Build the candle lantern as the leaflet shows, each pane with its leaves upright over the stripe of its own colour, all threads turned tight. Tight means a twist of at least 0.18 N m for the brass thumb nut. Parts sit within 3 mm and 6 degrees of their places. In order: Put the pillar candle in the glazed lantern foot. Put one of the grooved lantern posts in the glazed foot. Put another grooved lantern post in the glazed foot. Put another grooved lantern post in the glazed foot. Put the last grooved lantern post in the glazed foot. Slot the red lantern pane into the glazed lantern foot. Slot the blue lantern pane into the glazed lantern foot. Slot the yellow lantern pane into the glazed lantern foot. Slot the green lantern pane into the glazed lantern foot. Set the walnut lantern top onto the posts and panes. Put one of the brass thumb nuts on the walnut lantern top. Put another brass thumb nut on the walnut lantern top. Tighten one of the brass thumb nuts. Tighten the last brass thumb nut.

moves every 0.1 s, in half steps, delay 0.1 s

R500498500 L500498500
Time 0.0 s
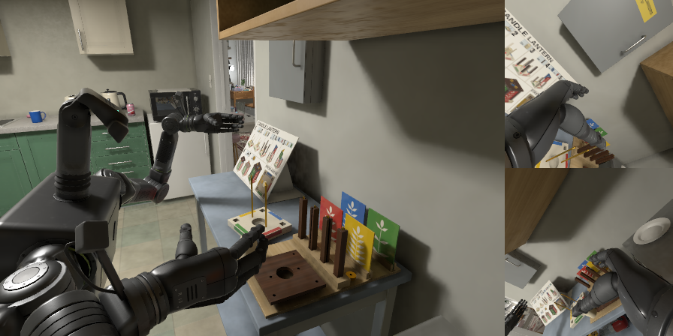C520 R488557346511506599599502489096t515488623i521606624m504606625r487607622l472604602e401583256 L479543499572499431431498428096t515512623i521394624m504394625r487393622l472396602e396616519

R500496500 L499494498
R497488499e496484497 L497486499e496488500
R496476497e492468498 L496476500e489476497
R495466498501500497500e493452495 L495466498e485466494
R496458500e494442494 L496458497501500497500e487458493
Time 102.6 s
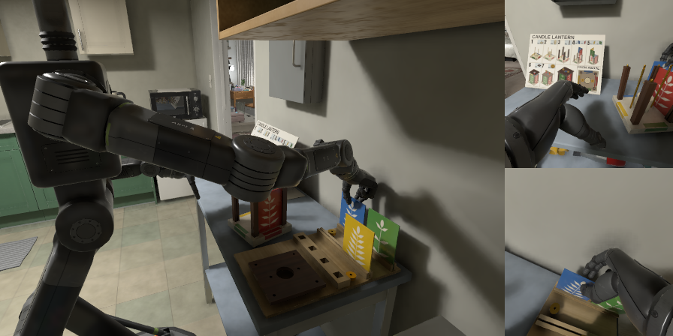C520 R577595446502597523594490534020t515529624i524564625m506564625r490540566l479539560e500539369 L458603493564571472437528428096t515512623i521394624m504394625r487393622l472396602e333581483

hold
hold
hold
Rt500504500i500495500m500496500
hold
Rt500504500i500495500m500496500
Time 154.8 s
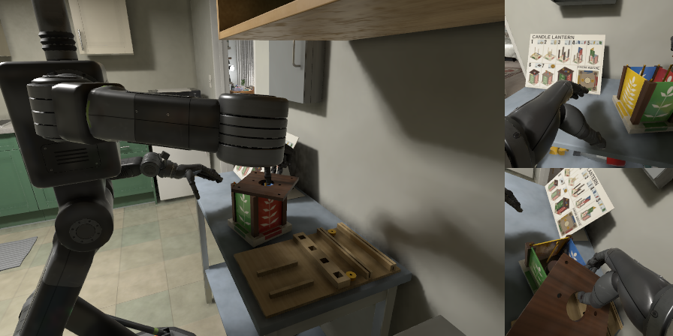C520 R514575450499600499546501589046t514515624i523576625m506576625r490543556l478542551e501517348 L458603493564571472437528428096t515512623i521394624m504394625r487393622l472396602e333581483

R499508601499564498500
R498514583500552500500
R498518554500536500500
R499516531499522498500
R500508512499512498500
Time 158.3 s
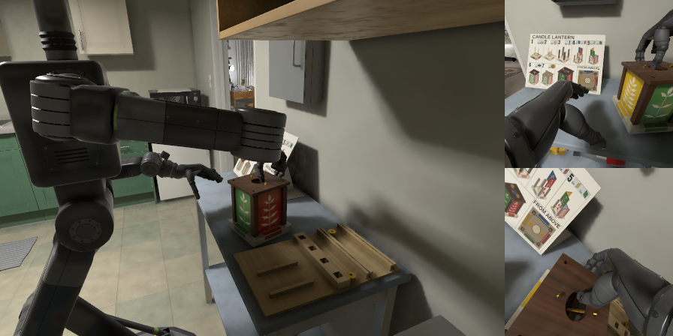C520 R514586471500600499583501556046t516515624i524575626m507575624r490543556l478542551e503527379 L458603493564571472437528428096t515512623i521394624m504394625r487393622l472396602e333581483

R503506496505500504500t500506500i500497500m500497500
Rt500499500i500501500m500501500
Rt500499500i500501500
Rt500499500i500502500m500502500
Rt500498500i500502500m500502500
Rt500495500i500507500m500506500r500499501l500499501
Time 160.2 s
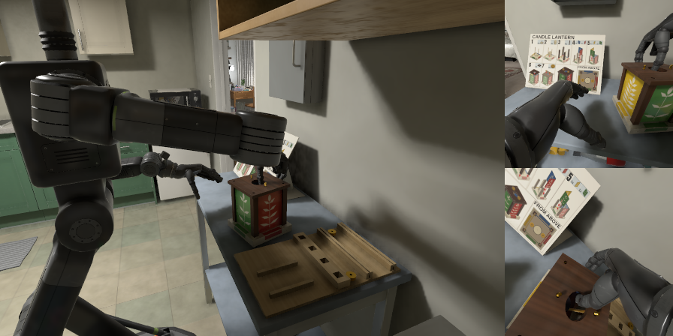C520 R515587471497600501583502556061t515509625i524584626m507585626r490540565l479539559e503528377 L458603493564571472437528428096t515512623i521394624m504394625r487393622l472396602e333581483

R500456500
R499452498
R501464497
R500480500
R500494500
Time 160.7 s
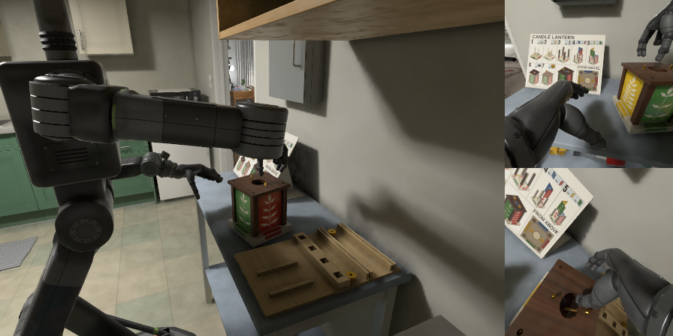C520 R515579471497600502583502556061t515509625i524585626m507585626r490540566l479539559e504524377 L458603493564571472437528428096t515512623i521394624m504394625r487393622l472396602e333581483

Re501492502
hold
hold
hold
Rt499498500i499503500m499495498
Rt500492501i497510501m498481489
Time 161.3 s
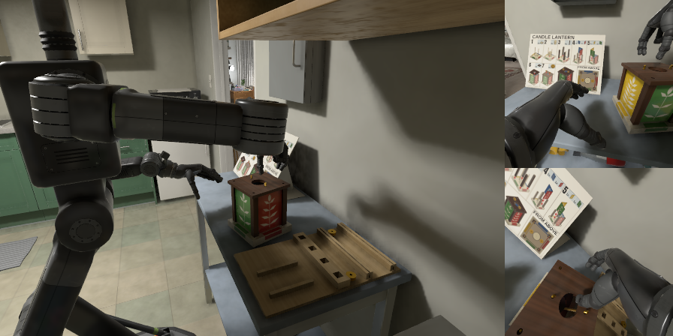C520 R515578471497600501583502556061t515509625i524585626m507585626r490540566l479539559e504522377 L458603493564571472437528428096t515512623i521394624m504394625r487393622l472396602e333581483

Rt499485500i494513500m499463468
Rt500483498i494516497m500467460
Rt500487497i495511497m502481463
Rm501495480
hold
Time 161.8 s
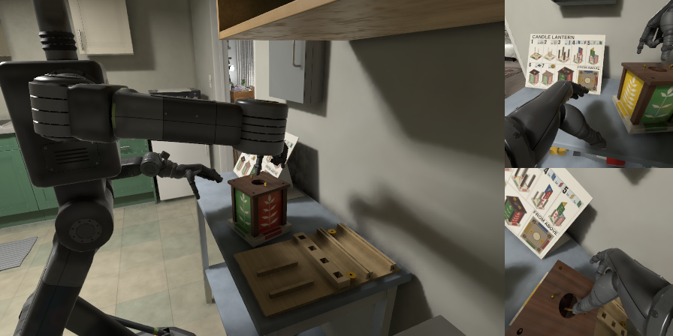C520 R515578471497600501583502556066t515492624i517601625m505546589r490540566l479539559e504522377 L458603493564571472437528428096t515512623i521394624m504394625r487393622l472396602e333581483

Rt500499500m500500497
hold
hold
hold
hold
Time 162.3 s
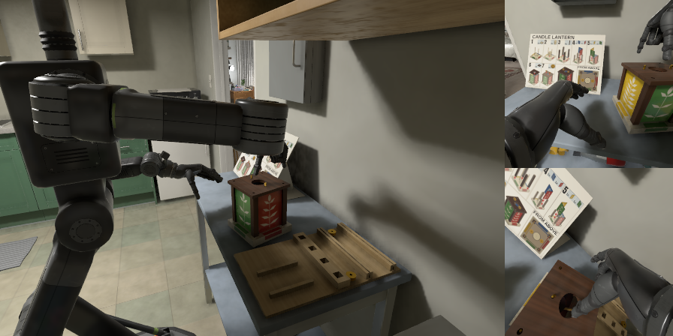C520 R515578471497600501583502556072t515487623i516606624m506544574r490540566l479539559e504522377 L458603493564571472437528428096t515512623i521394624m504394625r487393622l472396602e333581483

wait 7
R500496500e502504499 L500496500e500512500
Re502508499 Le500522504
Re503514498 Le501530506
Re503516498 Le503534510
Re504518500 Le504538511
Re504520500 Le504542511
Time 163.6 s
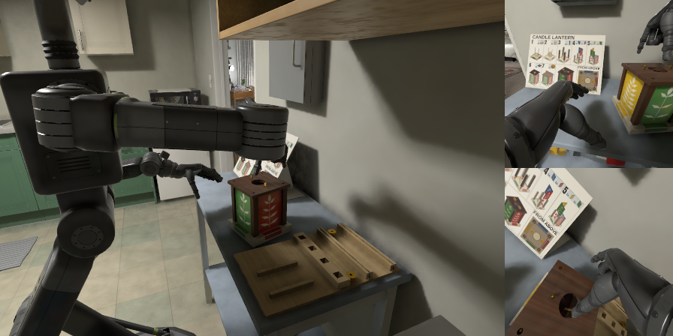C520 R515578471497600501583502556072t515487623i516606624m506544574r490540566l479539559e504525377 L458603493564571472437528428096t515512623i521394624m504394625r487393622l472396602e333587484

Re504520500 Le506540510
R502498499e504518500 L502498499e506536510
Re504516500 L502500499e506530510
R500500500e503512501 Le504524507
R500500500
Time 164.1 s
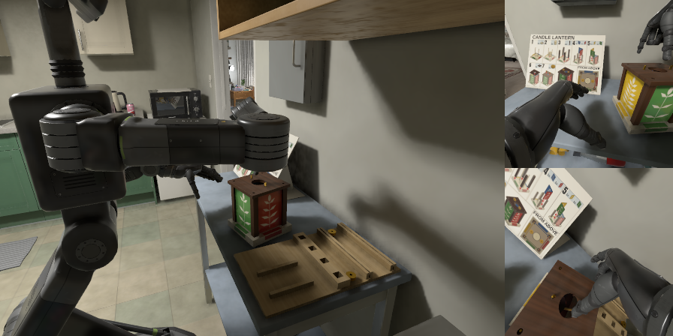C520 R515577471497600501583502556072t515487623i516606624m506544574r490540566l479539559e505530377 L458603493564571472437529428096t515512623i521394624m504394625r487393622l472396602e335596486

hold
hold
hold
hold
hold
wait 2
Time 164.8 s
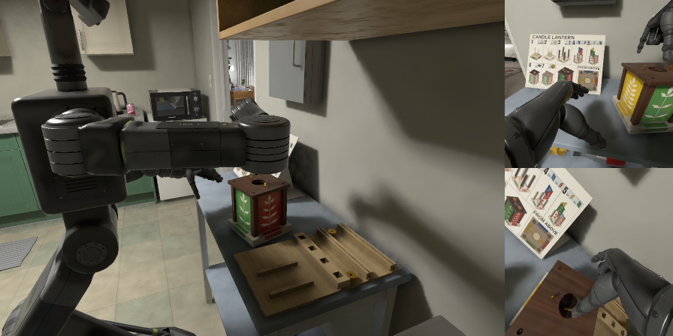C520 R515578471497600501583502556072t515487623i516606624m506544574r490540566l479539559e506530377 L458603493564571472437528428096t515512623i521394624m504394625r487393622l472396602e335598487

hold
R508500486498490497500t500505502i499494502
R521500468498476492500t500508502i499491502
R543500442496454484500t500512501i500487501
R563500424495436478500t500512500i500487500
R576500428493428474500i500489500
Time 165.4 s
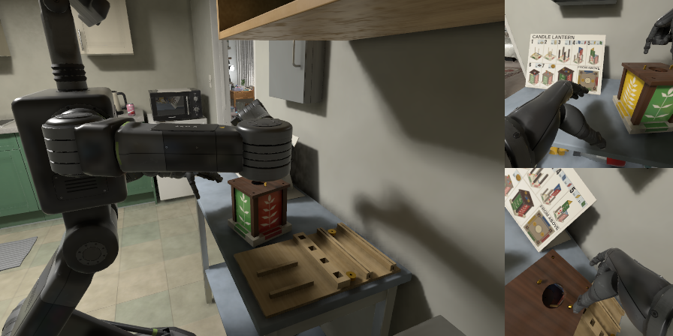C520 R521578463505600499567498574057t515496625i515593626m506544574r490540566l479539559e506531369 L458603493564571472437528428096t515512623i521394624m504394625r487393622l472396602e335598487

R581500443493428474500i500488500
R585500464493432474500t500503498i500488500
R586500477495436475500t500508500i500489500
R587502483495436475500t500513500i500495500
R587506483494436476500t500512500i500497500
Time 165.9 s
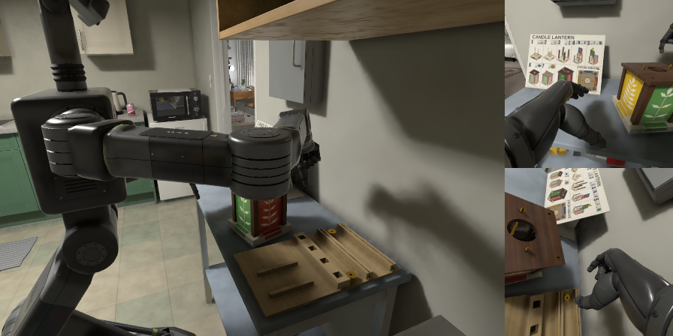C520 R542578452526596503513493599036t515508624i515575625m506544574r490540566l479539559e503531353 L458603493564571472437528428096t515512623i521394624m504394625r487393622l472396602e335598487

R579516486495442478500t500501500
R569534489495448480500t500503500i500492499m500500499r500500499
R556558489496458484500t500501500i500499500m500500501r499500500
R539580492496470489500t500505500m500500501e502540536
R520600495498484492500t500504500i500498500m500500501
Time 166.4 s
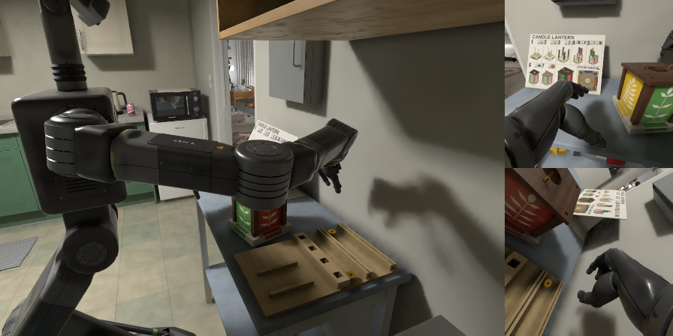C520 R560584449537592513471498596026t515516624i515570625m506543574r490540565l479539559e504539360 L458603493564571472437528428096t515512623i521394624m504394625r487393622l472396602e335598487

R508610498t501510499i501490498m500500497r500500498l500500498
R500606500499498498500t500501500i500499500m500500499r501500500l501500500
R498588501t500499500i500505500l500500501
R500566500i499507501m500500502l500500501
R500542500
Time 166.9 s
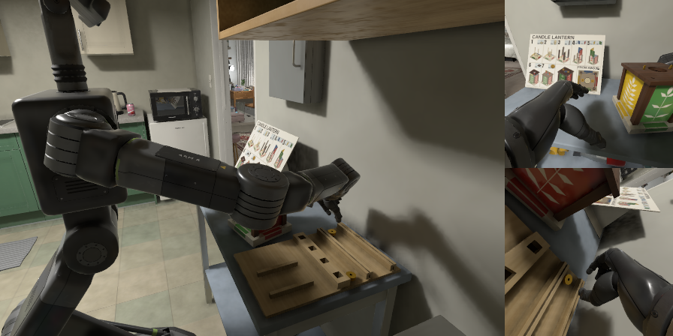C520 R562610449539591515464501593020t515522624i515570625m506543573r490540565l479539559e502552367 L458603493564571472437528428096t515512623i521394624m504394625r487393622l472396602e335598487

R500522500
R498508501
hold
hold
hold
R500506500
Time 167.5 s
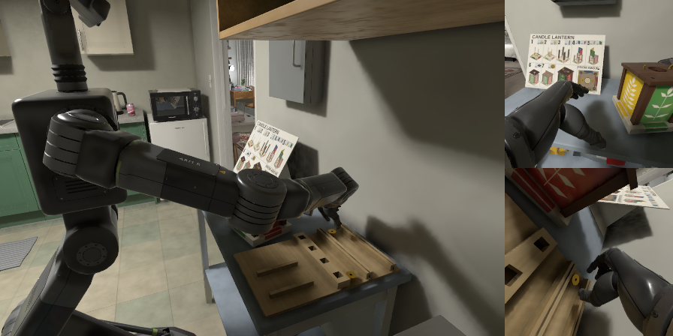C520 R562616449539591515464501593023t515520624i515573625m506543574r491540566l479539559e501555368 L458603493564571472437528428096t515512623i521394624m504394625r487393622l472396602e335598487

R500514500e500502504
R498528501502500499500e498510508
R498536501
R498534501
R500522500
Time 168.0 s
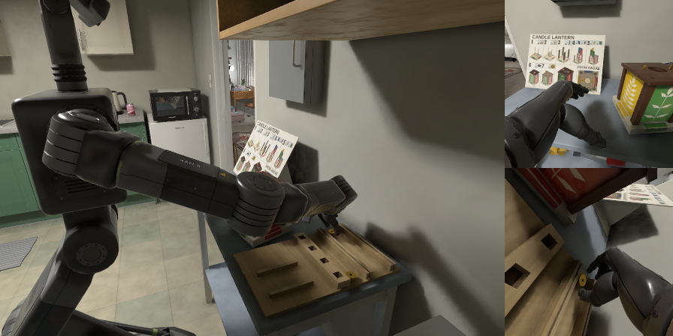C520 R562622449540591515464500593023t515520624i515573625m506543574r491540566l479539559e501557370 L458603493564571472437528428096t515512623i521394624m504394625r487393622l472396602e335598487

R500510500
R500502500
hold
Rt500503500i500497500
Rt500505500i500495500
Rt500505500i500495500
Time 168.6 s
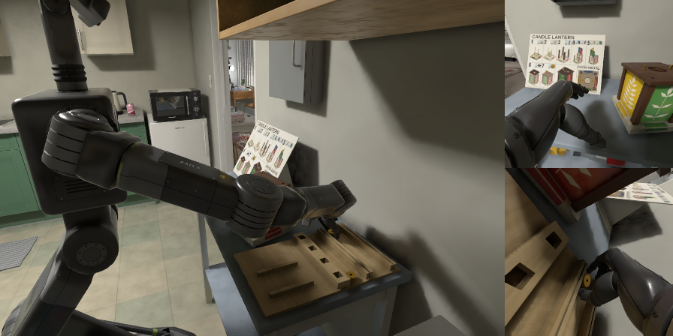C520 R562625449540590515464500593021t515522624i515572625m506543574r491540566l479539559e500559371 L458603493564571472437528428096t515512623i521394624m504394625r487393622l472396602e335598487

Rt500504500i500495500
Rt500504500i500495500
Rt500504500i500495500
Ri500494500
Rt500502499i500497499
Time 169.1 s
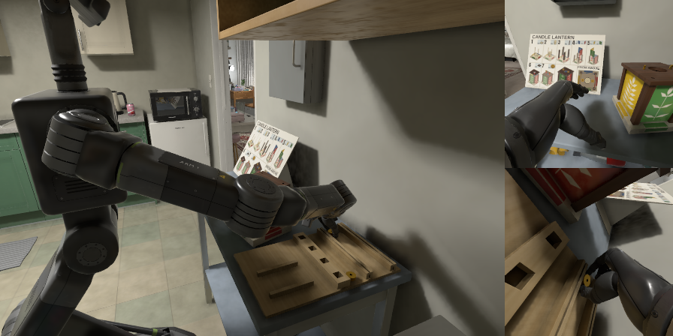C520 R562625449540590515464500593012t515527624i515566626m506543574r491540566l479539559e500559371 L458603493564571472437528428096t515512623i521394624m504394625r487393622l472396602e335598487

Rt500506499i501493498m500500498r499500499l500500499
Rt501511497i502490496m500500497r500500497l501500497
Rt501512497i502490497m500500497r500500497
Rt501513497i502489497m500500497r500500497l501501497
Rt500510498i501491498m500500497r500500497l501500498
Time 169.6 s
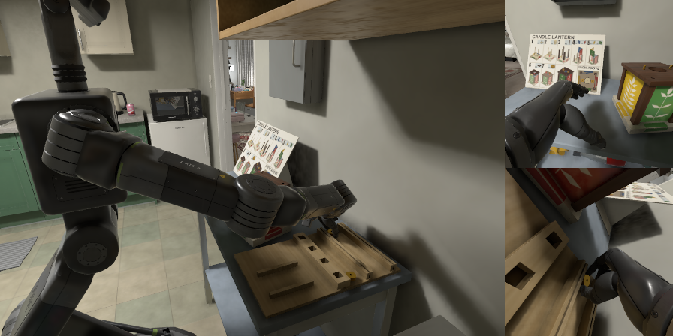C520 R562625449540590515464500593011t515528624i516564625m506543572r490540563l479539557e500559371 L458603493564571472437528428096t515512623i521394624m504394625r487393622l472396602e335598487

Rt500506499i500494499m500500497r500500497l500500498
Rt500505499i500495499m500500497l500500498
Rt501505499m500500497r500501498
Rm500501498l500501499
R500496500r499502500
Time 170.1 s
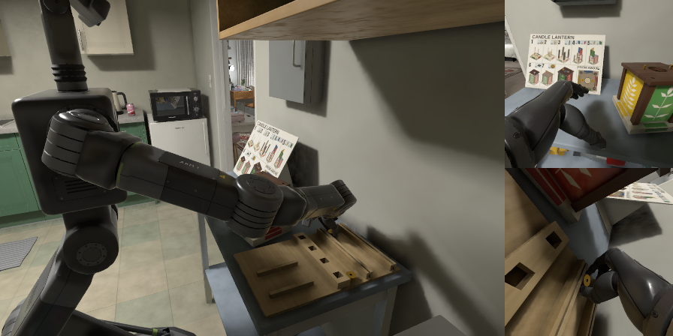C520 R562625449540590515464500593011t515528624i515564625m507544567r491540559l479540554e500559371 L458603493564571472437528428096t515512623i521394624m504394625r487393622l472396602e335598487

R500488500
R500474500
R500450500
R500424500
R500396500e516446471
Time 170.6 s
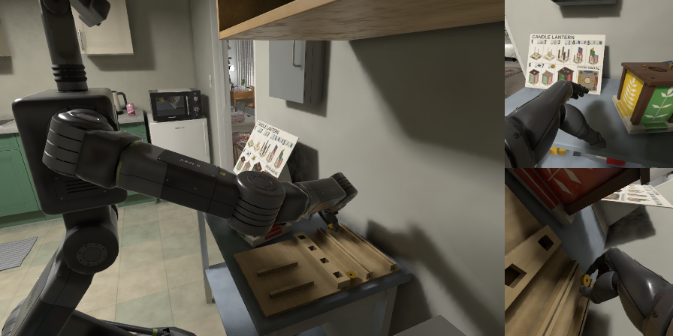C520 R562618449540590515464500593012t515528624i515564625m507544566r490542559l479540553e501556369 L458603493564571472437528428096t515512623i521394624m504394625r487393622l472396602e335598487

R497378499e516434471
R497366499e514432476
R494368501t500507498i501494498r500500499e511436482
R480384509501496502500i501493498e506448485
R462402514501492502500m500500499e503456485
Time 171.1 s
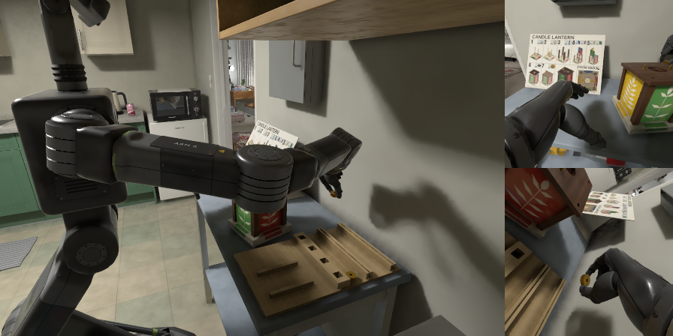C520 R562587449540590515464500593012t515528624i515564625m507544566r490542559l479540553e504541362 L458603493564571472437528428096t515512623i521394624m504394625r487393622l472396602e335598487

R436430524500488500500t501505499i501495499e502464483
R414454530500484500500m500499500
R391478538500480500500
R378490545500478500500i500495499m500500501
R372498546498478501500
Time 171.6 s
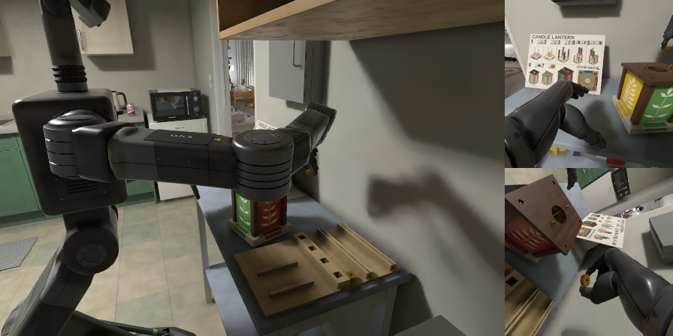C520 R541574456538590521452500587012t516528624i516565625m507544566r490542559l479540553e504534358 L458603493564571472437528428096t515512623i521394624m504394625r487393622l472396602e335598487

R372500546501476502500t500506499i500494499
R374498545501476502500t500507499e504492519
R378500545500478500500i501492498m500500499
R395500538500480500500t500507498r500501499l500501499
R414506530501484502500t500506498i501493498
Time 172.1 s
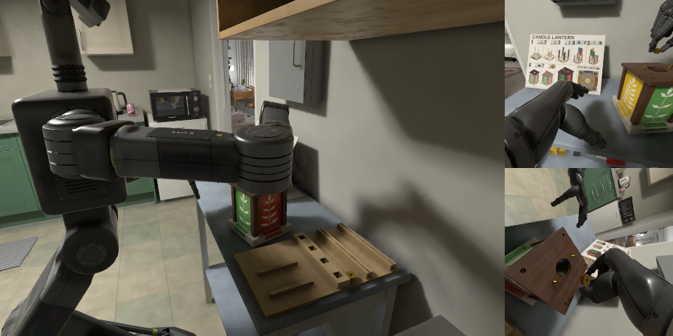C520 R509574468533590528435501576011t515528624i515565626m507544566r490542559l479541553e505532361 L458603493564571472437528428096t515512623i521394624m504394625r487393622l472396602e335598487

R444514520501488502500
R466522512t501505499i501495499l501499501
R485518506500496500500m500500501r500499501
hold
hold
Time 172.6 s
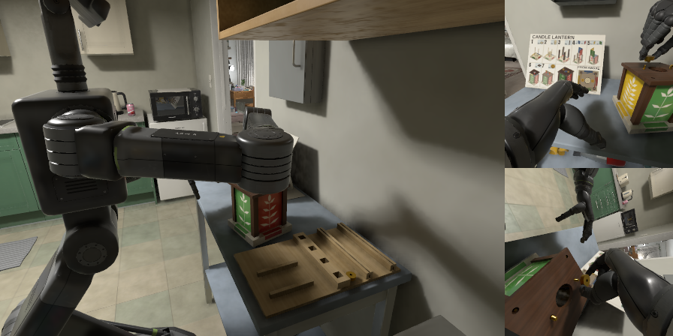C520 R498578472531590530430500571012t516528624i515564626m507544566r490542559l479540553e505534365 L458603493564571472437528428096t515512623i521394624m504394625r487393622l472396602e335598487

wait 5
R502500499
R503504501
R501508502500502500500
R501510502501502497500
R500510500
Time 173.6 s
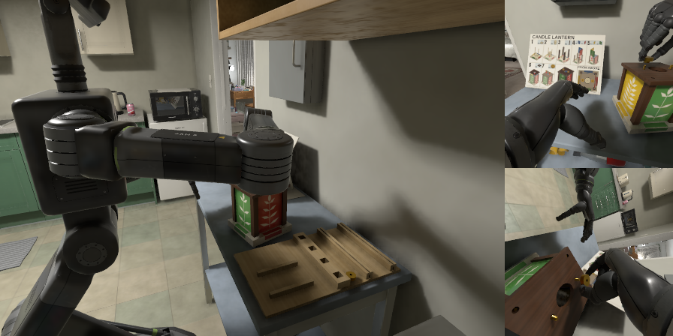C520 R498578472531590530430500571012t516528624i515565626m507544566r490542559l479540553e505535366 L458603493564571472437528428096t515512623i521394624m504394625r487393622l472396602e335598487

R500510500
R499508498
R500508500
hold
R502502499
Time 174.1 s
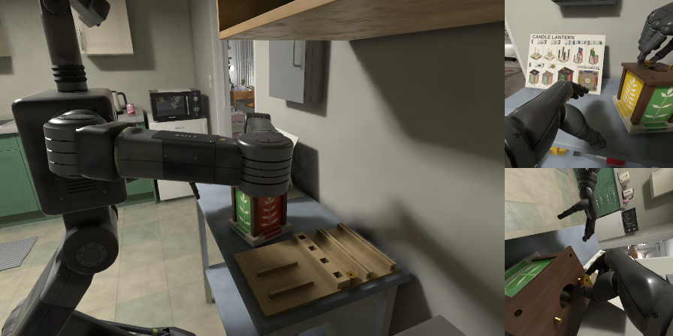C520 R498581472532590530430501572012t516528624i515565626m507544566r490542559l479540553e505536366 L458603493564571472437528428096t515512623i521394624m504394625r487393622l472396602e335598487

hold
hold
R500498500
hold
hold
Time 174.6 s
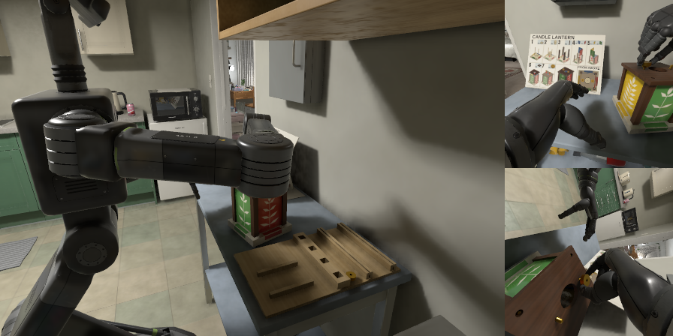C520 R498581472532590530430501572012t516528624i515565626m507544566r490542559l479540553e505536365 L458603493564571472437528428096t515512623i521394624m504394625r487393622l472396602e335598487

R500502500
R499506498t499504499i500496499
R499506498498498501500t500501500i500499500
Rt500499500i500501500
Ri500501500
Rt500498500i500502500
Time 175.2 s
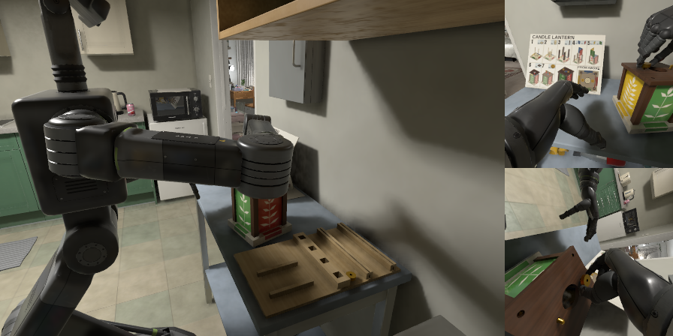C520 R498582472531590530430501571013t515527624i515566626m507544566r490542559l479540553e505537366 L458603493564571472437528428096t515512623i521394624m504394625r487393622l472396602e335598487

Rt500497500i500502500
Rt500496500i500503500
Rt500498500i500503500m500500502r500500502l500500502
Rm500501504r500499505l500500503
Rm499500506l500500503
Rm499500502r500498503l500500503
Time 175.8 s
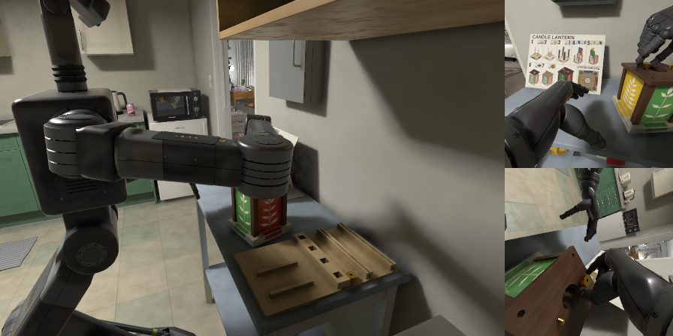C520 R498582472531590530430501571019t515523624i515570626m507544567r490541560l479540555e505537366 L458603493564571472437528428096t515512623i521394624m504394625r487393622l472396602e335598487

R500498500m500500502r500500502
Rm500500502r500500502
Rm500499503l500500501
Rm500500502
R502498499m500500501l500499501
hold
Rl501499501
R502484499t500497500i500503499
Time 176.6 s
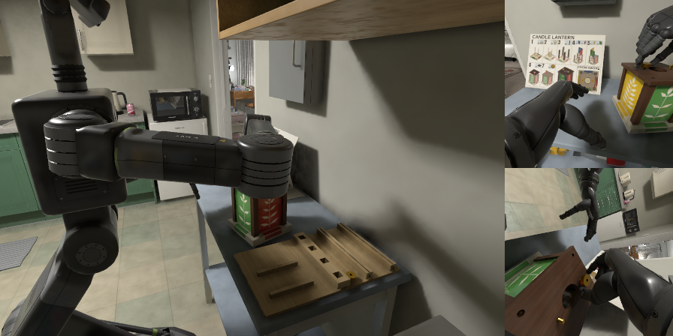C520 R498582472532590530430501571019t515523624i515571626m506544574r490540566l478539559e505537366 L458603493564571472437528428096t515512623i521394624m504394625r487393622l472396602e335598487

R503456498e502474499
R511444487501504502500i500502500e500468488
R524458473499506503500
R540480453498510505500
R559492433497512506500
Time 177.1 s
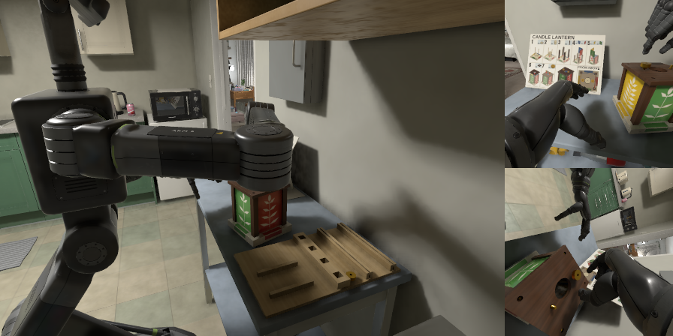C520 R501573468531590529432500573023t515520624i515573626m506544574r490540566l479539560e505532363 L458603493564571472437528428096t515512623i521394624m504394625r487393622l472396602e335598487

R574498415496516509500
R584498405494518510500e482500430
R589500400494520510500e479494429
R592498398494520510500
R592500398494520510500
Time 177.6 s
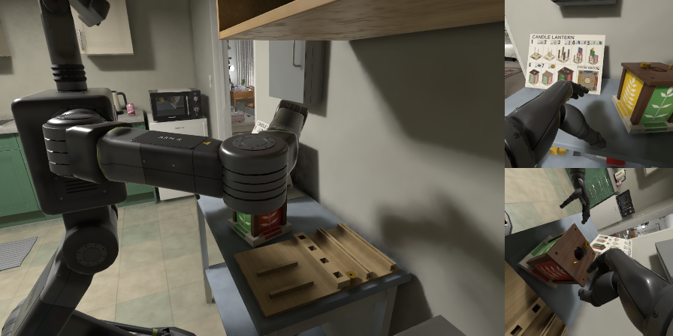C520 R521573445528594521444498583023t515520624i515573626m506544574r490540566l479539560e501532346 L458603493564571472437528428096t515512623i521394624m504394625r487393622l472396602e335598487

R590498399493520508500 L500498500
R590498399493520508500e482496464
R590498399494520510500e489490476
R589500400494520510500
R588504403493520508500
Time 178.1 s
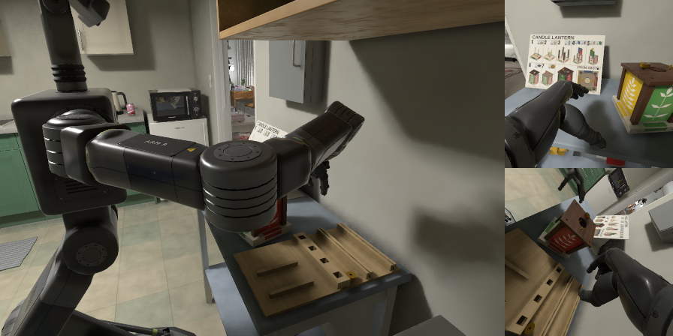C520 R544573419522597512459498591023t515520624i515573626m506544574r490540566l479539560e497532335 L458603492564571472437529428096t515512623i521394624m504394625r487393622l472396602e335598487

R579516412493518508500
R566536429495514507500
R548564450496510505500
R531590469497508502500e504526511
R516610484
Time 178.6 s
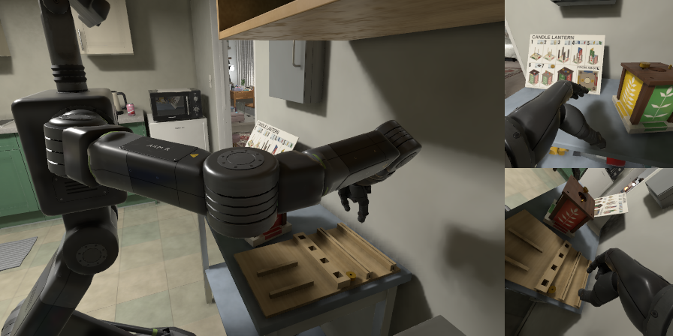C520 R561583400517598506471499596023t515520624i515573626m506544574r490540566l479539560e497535336 L458603492564571472437529428096t515512623i521394624m504394625r487393622l472396602e335598487

R506622494
R500618500
R498600501
R499574503
R499548503
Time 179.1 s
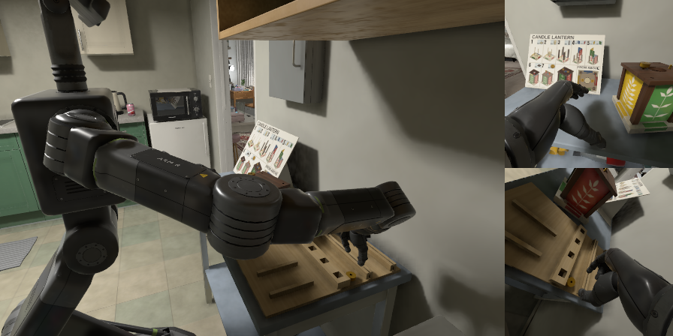C520 R562611398517598505473499596023t515520624i515573626m506544574r490540566l479539560e497546340 L458603492564571472437528428096t515512623i521394624m504394625r487393622l472396602e335598487

R499524503e502506508
R498510501
hold
hold
hold
hold
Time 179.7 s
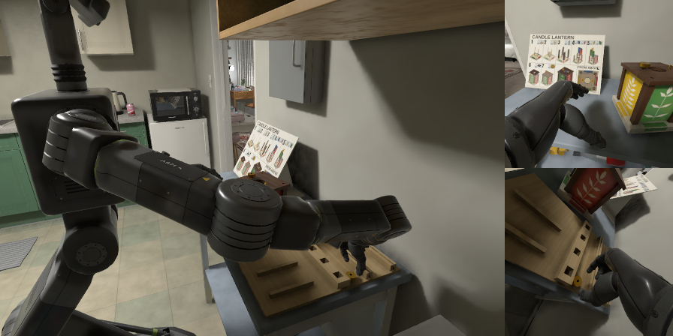C520 R562616398517598505473499596023t515520624i515573626m506544574r490540566l479539560e497549342 L458603492564571472437528428096t515512623i521394624m504394625r487393622l472396602e335598487

hold
R499496503
hold
hold
R499498503
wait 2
R499504503
R499510503
R499518503
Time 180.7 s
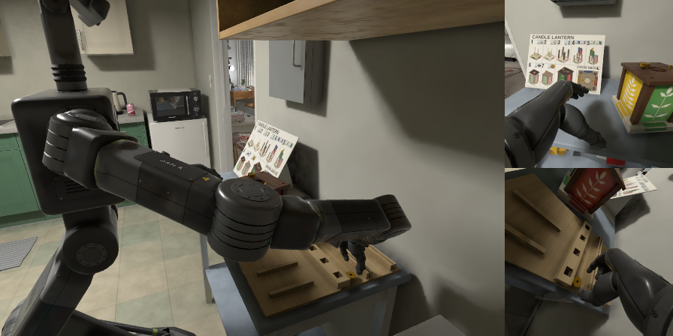C520 R562616398517598505473499596023t515520624i515573626m506544574r490540566l479539560e497549342 L458603492564571472437529428096t515512623i521394624m504394625r487393622l472396602e335598487

R499526503498500501500
R500532504
R500532504
R501524502
R501514502
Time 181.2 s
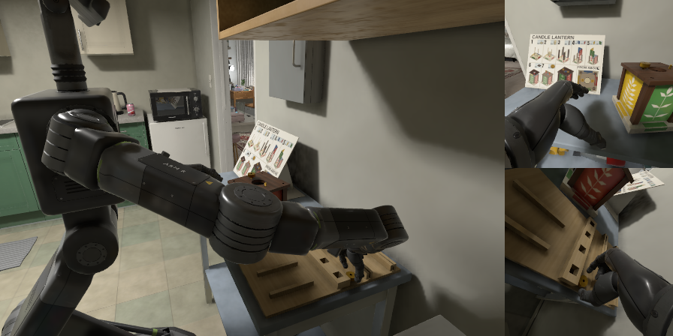C520 R562623399516599505473500596023t515520624i515573626m506544574r490540566l479539560e497552345 L458603492564571472437528428096t515512623i521394624m504394625r487393622l472396602e335598487

R501504502
hold
hold
Rt500506500i500494500
hold
Ri500494500
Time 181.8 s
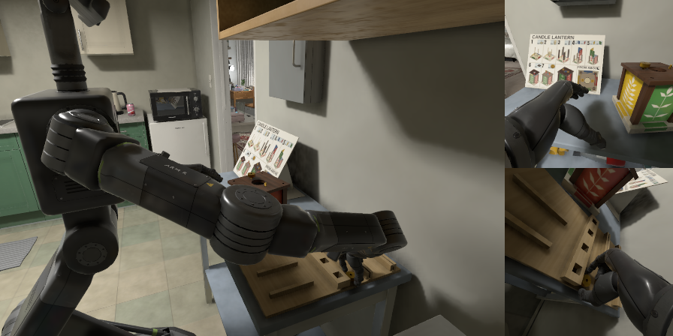C520 R562625399517598505472500596023t515520624i515573626m506544574r490540566l479539560e497553346 L458603492564571472437529428096t515512623i521394624m504394625r487393622l472396602e335598487

Rt500504500i500494500
Rt500504500i500494500
Rt500504500i500493500
Rt500501500i500497499
Rt500505499i501493498m500500499r500500499l500500499
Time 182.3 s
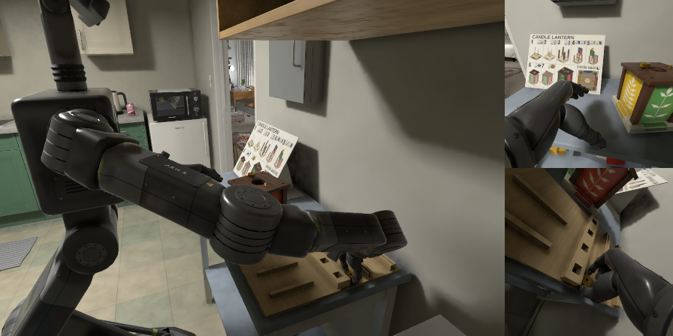C520 R562625399517598505472500596012t515527625i515565626m506544574r490540566l479539560e497553346 L458603492564571472437529428096t515512623i521394624m504394625r487393622l472396602e335598487

R500500500t501509497i502490496m500500497r500500497l500500497
Rt501513496i502488496l501500497
Rt501512497m500500497r500500497
Ri501489497m500500497r500500497l501501497
Rt501512497m500500497
